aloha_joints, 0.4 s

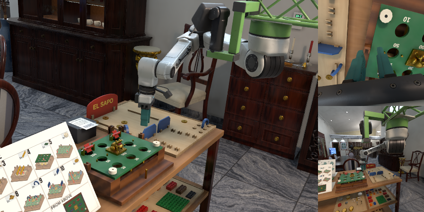R joints 30 97 -107 130 84 -72 77, 716 170 165, 0 1 -100, -38 92 1, 27. Torso joints 478. Base. Camera -2 1268 720, 48 -80 -35, -84 -54 8
[0.532, 1.688, -1.868, 2.270, 1.469, -1.261, 1.341, 0.28, 0.478, 0.000, 0.000, 0.000]

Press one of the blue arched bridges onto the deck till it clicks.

[0.792, 1.716, -1.958, 2.396, 1.386, -1.199, 0.966, 0.28, 0.480, 0.000, 0.000, 0.000]
